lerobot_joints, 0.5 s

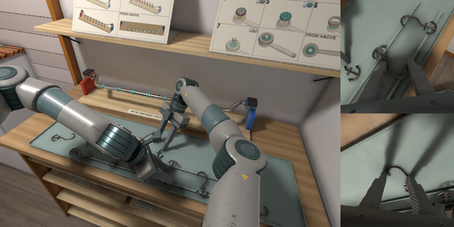R joints 85 12 -81 52 -73 99 79, 687 -40 20, -36 27 -89, -60 -80 0, 45. L joints 98 17 -102 119 -118 57 -119, 547 -111 37, 33 -44 -84, -79 -62 1, 45. Torso joints 613. Base. Camera 196 -205 599, 75 20 -63, 28 -96 3
{"right_j1.pos": 84.5, "right_j2.pos": 12.1, "right_j3.pos": -80.9, "right_j4.pos": 52.0, "right_j5.pos": -72.8, "right_j6.pos": 98.8, "right_j7.pos": 78.6, "right_grip.pos": 35, "left_j1.pos": 97.7, "left_j2.pos": 16.7, "left_j3.pos": -102.4, "left_j4.pos": 118.7, "left_j5.pos": -117.7, "left_j6.pos": 57.4, "left_j7.pos": -119.0, "left_grip.pos": 35, "t1.pos": 612.9, "forward.pos": 0.0, "left.pos": 0.0, "turn_left.pos": 0.0}

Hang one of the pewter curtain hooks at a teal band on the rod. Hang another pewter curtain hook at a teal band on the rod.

{"right_j1.pos": 84.5, "right_j2.pos": 12.2, "right_j3.pos": -80.9, "right_j4.pos": 52.1, "right_j5.pos": -72.7, "right_j6.pos": 98.8, "right_j7.pos": 78.7, "right_grip.pos": 28, "left_j1.pos": 97.6, "left_j2.pos": 34.6, "left_j3.pos": -93.4, "left_j4.pos": 120.4, "left_j5.pos": -105.9, "left_j6.pos": 50.9, "left_j7.pos": -106.0, "left_grip.pos": 28, "t1.pos": 612.1, "forward.pos": 0.0, "left.pos": 0.1, "turn_left.pos": 0.0}
